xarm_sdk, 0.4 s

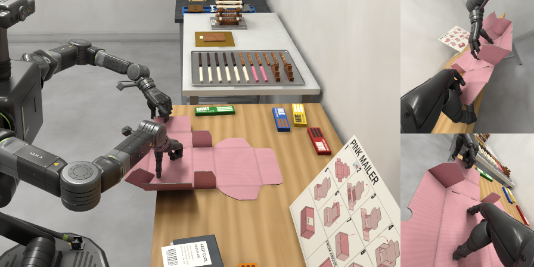R 525 -7 16, 2 1 -100, 41 91 1, 96, tips 15 -12 123, 23 105 125, 7 107 125, -10 40 66, -21 39 59. L 495 244 34, 20 -26 -94, -59 74 -33, 30, tips 16 -16 107, 16 -79 109, 6 -44 74, -10 -40 66, -21 -39 60. Base. Camera 609 -1193 896, 2 84 -54, 100 -3 0
right.set_servo_cartesian([524.9, -6.9, 16.1, 179.3, 0.6, 155.9])
right.set_gripper_position(850)
right.move_thumb(15.0, -12.1, 123.0)
right.move_index(23.5, 104.6, 124.7)
right.move_middle(6.5, 106.6, 125.2)
right.move_ring(-9.7, 40.2, 65.7)
right.move_little(-21.3, 39.1, 59.5)
left.set_servo_cartesian([494.7, 244.1, 34.1, -160.9, 0.1, -141.7])
left.set_gripper_position(264)
left.move_thumb(15.9, -16.4, 106.8)
left.move_index(15.6, -78.8, 109.1)
left.move_middle(6.2, -43.7, 74.3)
left.move_ring(-9.7, -39.9, 66.2)
left.move_little(-21.4, -39.1, 59.5)
base.move(0.0, 0.0, 0.0)

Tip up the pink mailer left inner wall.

right.set_servo_cartesian([522.6, -7.8, 3.7, 182.1, 0.1, 156.1])
right.set_gripper_position(848)
right.move_thumb(15.7, -12.2, 123.2)
right.move_index(23.4, 105.5, 123.6)
right.move_middle(6.9, 113.6, 125.1)
right.move_ring(-9.8, 40.3, 65.3)
right.move_little(-21.3, 39.5, 58.9)
left.set_servo_cartesian([508.1, 202.6, 99.9, -169.0, 0.0, -141.7])
left.set_gripper_position(255)
left.move_thumb(15.8, -16.6, 106.7)
left.move_index(15.7, -77.3, 108.4)
left.move_middle(6.3, -43.2, 74.3)
left.move_ring(-9.8, -40.1, 66.2)
left.move_little(-21.0, -39.1, 60.1)
